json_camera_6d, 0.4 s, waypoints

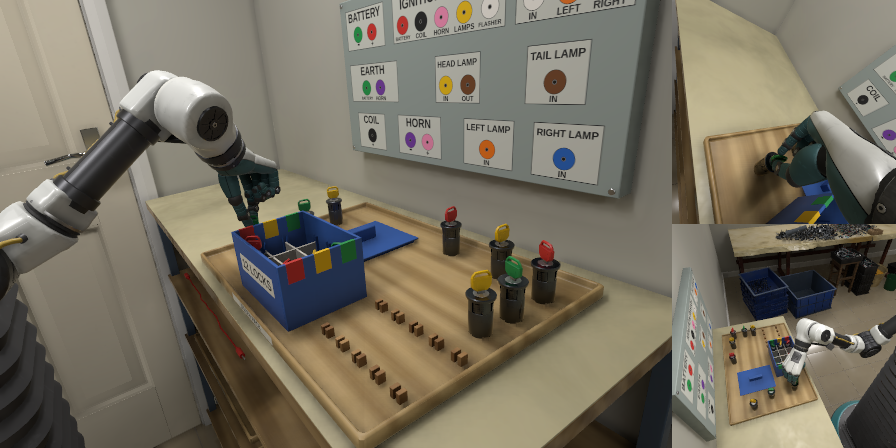R -143 -11 695, 12 89 44, 21 -46 87, 1, tips 15 35 124, 16 58 126, 6 43 74, -10 40 66, -21 39 60. Base. Camera 1163, -11 -93 -35
{"arm": {"position": [-0.143, -0.011, 0.695], "rotation": [-0.970, 0.016, 0.243, 0.209, -0.456, 0.865], "gripper": 0.001, "thumb": [0.015, 0.035, 0.124], "index": [0.016, 0.058, 0.126], "middle": [0.006, 0.043, 0.074], "ring": [-0.010, 0.040, 0.066], "little": [-0.021, 0.039, 0.060]}, "base": [0.000, 0.000, 0.000]}

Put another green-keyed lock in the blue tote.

{"arm": {"position": [-0.142, -0.009, 0.695], "rotation": [-0.970, 0.017, 0.244, 0.210, -0.456, 0.865], "gripper": 0.000, "thumb": [0.015, 0.038, 0.125], "index": [0.016, 0.054, 0.126], "middle": [0.006, 0.043, 0.074], "ring": [-0.010, 0.041, 0.066], "little": [-0.021, 0.039, 0.060]}, "base": [0.000, 0.000, 0.000]}
